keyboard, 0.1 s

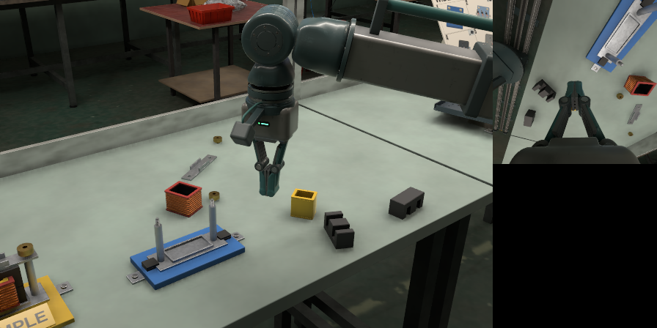R 33 388 719, 0 100 0, -92 0 39, 0. Base. Camera 1303, 0 44 90, 100 0 0

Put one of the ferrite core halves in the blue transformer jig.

> d4 f1 w1 q1
